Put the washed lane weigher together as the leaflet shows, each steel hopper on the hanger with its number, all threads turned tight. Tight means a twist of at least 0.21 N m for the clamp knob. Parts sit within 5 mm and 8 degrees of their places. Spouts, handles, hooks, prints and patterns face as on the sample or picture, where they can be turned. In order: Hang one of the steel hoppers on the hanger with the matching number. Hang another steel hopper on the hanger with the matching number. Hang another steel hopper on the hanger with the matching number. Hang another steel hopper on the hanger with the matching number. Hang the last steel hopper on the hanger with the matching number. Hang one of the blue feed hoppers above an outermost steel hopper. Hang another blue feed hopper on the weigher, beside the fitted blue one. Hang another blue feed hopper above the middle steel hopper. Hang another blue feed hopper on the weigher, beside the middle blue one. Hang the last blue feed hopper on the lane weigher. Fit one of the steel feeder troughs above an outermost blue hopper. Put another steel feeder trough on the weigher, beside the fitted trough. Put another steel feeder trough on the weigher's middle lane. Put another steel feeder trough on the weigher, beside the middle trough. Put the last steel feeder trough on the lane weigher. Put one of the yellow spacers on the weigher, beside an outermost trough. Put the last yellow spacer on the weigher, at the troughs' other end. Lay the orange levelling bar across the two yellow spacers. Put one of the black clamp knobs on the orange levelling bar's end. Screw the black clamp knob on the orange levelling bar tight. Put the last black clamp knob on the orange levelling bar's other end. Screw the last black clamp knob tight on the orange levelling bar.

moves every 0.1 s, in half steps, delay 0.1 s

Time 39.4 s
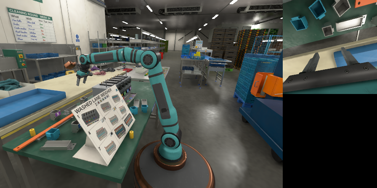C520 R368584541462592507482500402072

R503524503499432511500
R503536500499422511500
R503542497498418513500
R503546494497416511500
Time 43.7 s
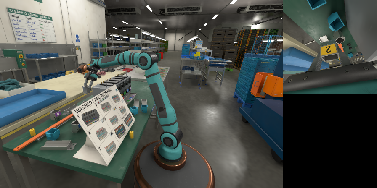C520 R383587538472582450587500450050

R575356497501540501500
R582360498500540500500
R594372496500542500500
R608386497500542500500
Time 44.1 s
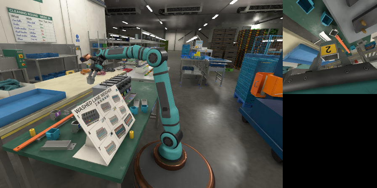C520 R395566538462582458574500433050

R626408496500544500500
R639430495501544501500
R649456494501544501500
R655474495501542501500
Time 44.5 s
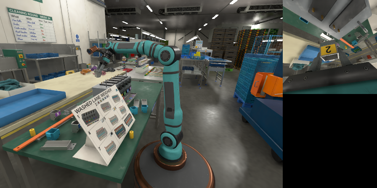C520 R415554538453582468557500418050

R659486494500540500500
R660494495501540499500
R660496495501538499500
R660500495501540499500
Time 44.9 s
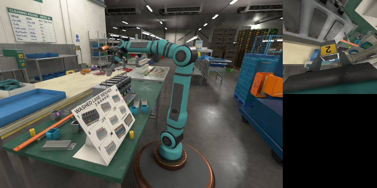C520 R438553537447582478538500407050

R659510494501540499500
R655524495501544499500
R640554497501548499500
R620584499500550497500
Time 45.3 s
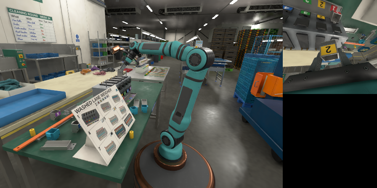C520 R462556537443582491516500401050

R585616501500550497500
R554638503500546500500
R527652503501544499500
R510656505500540500500
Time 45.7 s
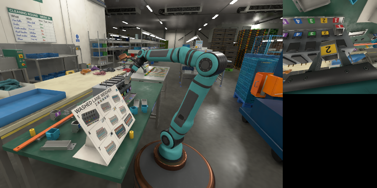C520 R473575538443582505491500400050

R490650507501534499500
R471636510500526500500
R463606512
R463574510
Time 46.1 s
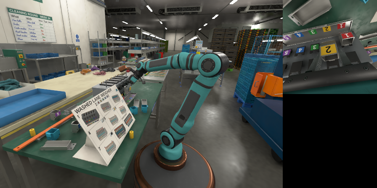C520 R470596539445582514475500403050

R476542506
hold
hold
hold
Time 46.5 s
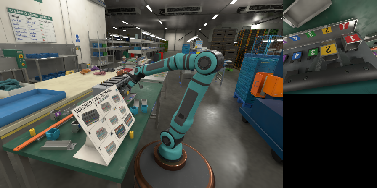C520 R467602540445582515474500403050

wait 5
R499498499
hold
hold
R494498500
R490498501
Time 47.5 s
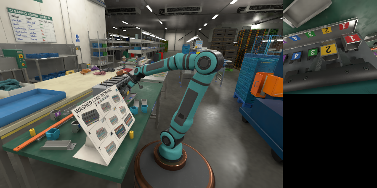C520 R466602540445582514474500403050

R483500502
R480502505
R483508502
R490514501
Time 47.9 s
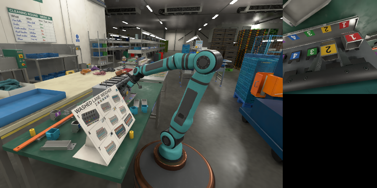C520 R464603541445582514474500403050

R494520500
R499524499
R499524499
R499524499
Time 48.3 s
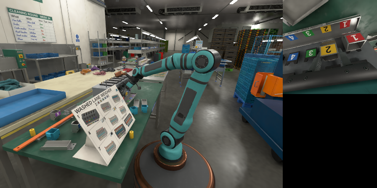C520 R463606541445582514474500403050

R499518499
R500514500
hold
hold
